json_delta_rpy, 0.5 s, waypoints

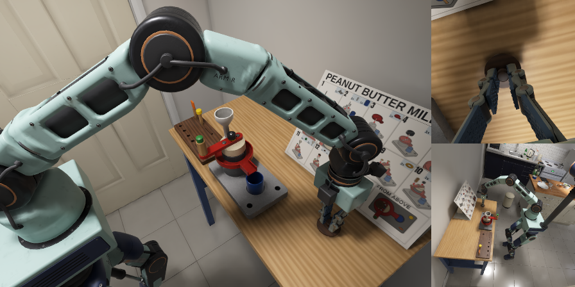R 546 -328 36, 0 0 -100, -13 -99 0, 16. Base. Camera 190 -466 640, 36 65 -67, 79 -59 -16

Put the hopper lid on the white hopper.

{"arm": {"position": {"x": -17.5, "y": 142.4, "z": 135.8}, "rotation": {"roll": 0.2, "pitch": 0.0, "yaw": 0.5}, "grip": 0.07}, "base": {"forward": 0.2, "left": 0.2, "turn_left": 0.0}}
